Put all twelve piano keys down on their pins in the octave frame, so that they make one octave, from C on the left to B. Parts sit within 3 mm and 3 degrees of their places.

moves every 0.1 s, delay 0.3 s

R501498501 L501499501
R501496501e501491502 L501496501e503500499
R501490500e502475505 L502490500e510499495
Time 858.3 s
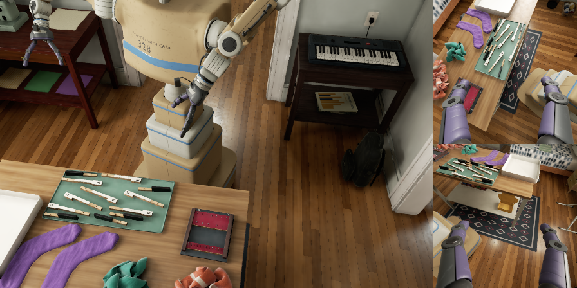C549 R315722559505565425401495489126t500426646i500574647e353683646 L469703456446582481473504596126t500575646i500426647e545609491

R502482500e503462506 L502483500e514496492
R502475501e503456505 L502477500e515492493
R501472501e502457504 L502473501e513490496
R501475500e501463502 L501475501e509487496
R501478500e501467502 L501478501e506486496
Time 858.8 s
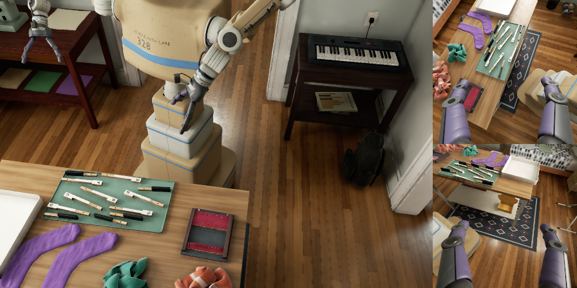C549 R315717559506566425401496489126t500426646i500574647e354674647 L469698456446582481473504596126t500575646i500426647e548609490

R501479501e501469501 L501479500e505486495
R501479501e501469501 L501479500e505486495
R502479501e501469501 L501480501e504486495
R502478500e500467500 L501479501e504486496
R501482500e500468499 L502483501e504487494
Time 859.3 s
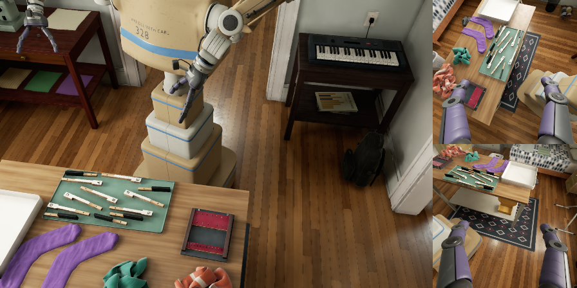C549 R315705559506566425401496489126t500426646i500574647e354654648 L469686456446582481473504596126t500575646i500426647e553602488

R501489500e499473499 L502490500e503492492
Re499485499
hold
hold
hold
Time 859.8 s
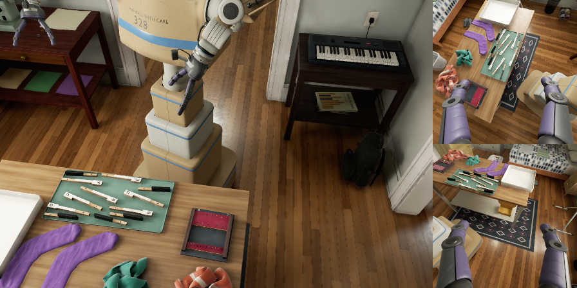C549 R315697559506566425401496489126t500426646i500574647e354637648 L469678456446582481473504596126t500575646i500426647e555596485

hold
B500501502
B501504509
B502508518
B503513527
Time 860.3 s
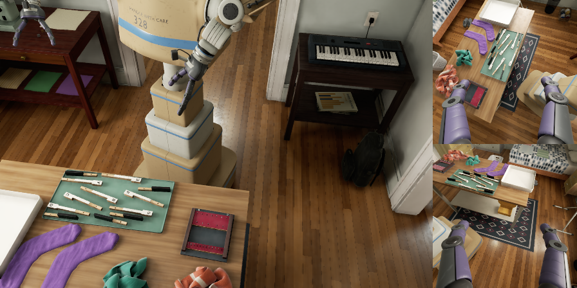C549 R315697559505565425401496489126t500426646i500574647e354636648 L469678456446582481473504596126t500575646i500426647e555596484

B503517536
R502498500 B504521544
B505524552
B505527560
B505530567
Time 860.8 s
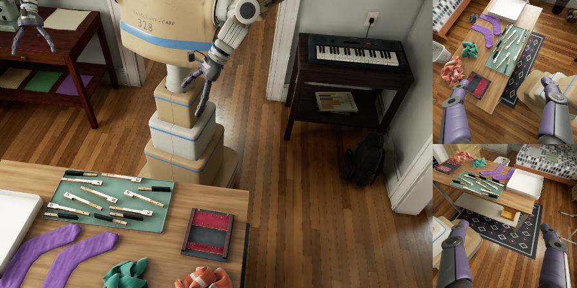C549 R321697542513565425402496480126t500426646i500574647e351636637 L484678454448582476464504593126t500575646i500426647e565596489

B506533570
B506535575
B506536578
B506538582
B507539583
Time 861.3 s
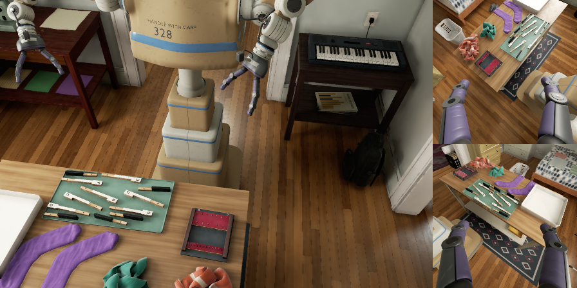C549 R341698501530565431410496457126t500426646i500574647e349636602 L521678454455582465443504582126t500575646i500426647e591596507

B507539584
B508539585
B507538583
B506536577
B505536576
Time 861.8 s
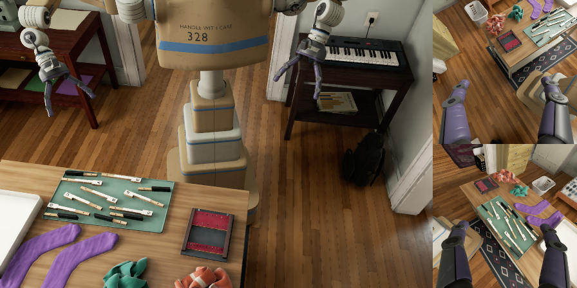C549 R384696461549565442427494432126t500426646i500574647e358636558 L569678470467581452421504561126t500575646i500426647e616595537

B505533571
B505530565
B505527559
B504525552
B504521545
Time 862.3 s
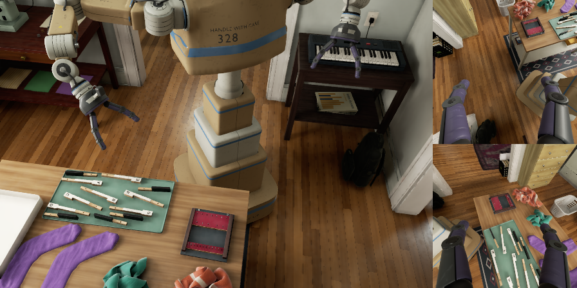C549 R429696433563566458449495414126t500426646i500574647e379637518 L604678493481582445407504537126t500575646i500426647e631594572

B503516535
B503513527
B502509518
B501504510
hold
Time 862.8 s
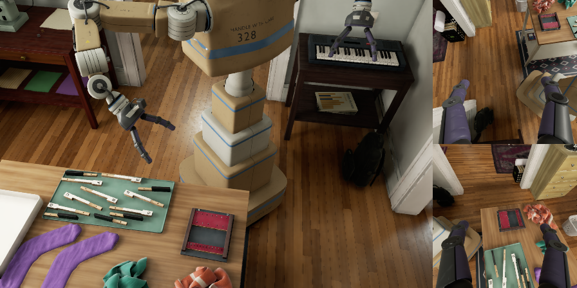C549 R459697423569566470464495407126t500426646i500574647e397637497 L622678512491582443402504521126t500575646i500426647e636594596

hold
hold
hold
hold
hold
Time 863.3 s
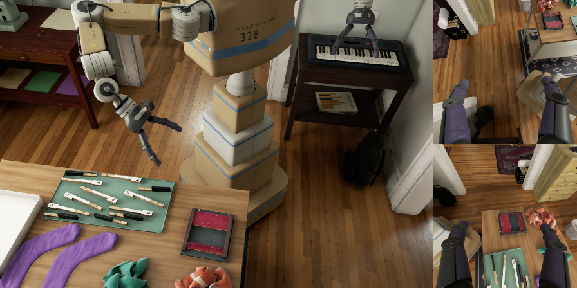C549 R464697422570565471466495406126t500426646i500574647e401637494 L624678515493582443402504519126t500575646i500426647e636594601

hold
Rt500499498i500493500 L498501497
Rt500506502i500484503
Rt500525507i500462505 L500500498
Rt500525507i500462503
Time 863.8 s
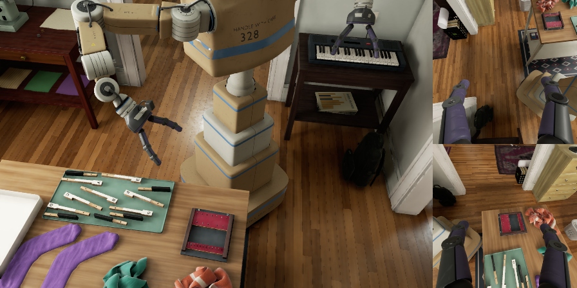C549 R464697422570565471466495406126t500426646i500573647e401637494 L624678515493582443402504519126t500575646i500426647e637594601

Rt500525505i500470499
Rt500522502i500481496
Rt500518500i500489496
Rt500512499
Rt500510497
